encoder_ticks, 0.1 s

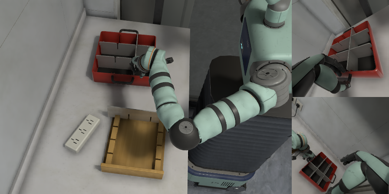R joints 147 62 -68 113 -116 128 -139, 349 -64 483, 0 0 -100, 100 0 0, 81, tips 13 -10 103, 18 89 104, 3 90 105. L joints 76 54 -62 113 83 -70 50, 507 55 123, -1 -2 -100, -68 73 -1, 22, tips 13 -22 105, 20 -56 105, 5 -56 105. Torso joints 183. Base. Camera 462 786 964, 0 -59 -81, -99 -10 7
3718,2749,1279,3328,727,3501,465,81,13,-10,103,18,89,104,3,90,105,2918,2665,1348,3336,2993,1256,2622,22,13,-22,105,20,-56,105,5,-56,105,183,0,0,2048

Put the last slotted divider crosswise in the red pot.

3718,2748,1278,3328,727,3502,464,81,13,-10,103,18,89,104,3,90,105,2887,2728,1375,3324,3118,1309,2397,21,13,-22,105,20,-56,105,5,-56,105,183,0,0,2048
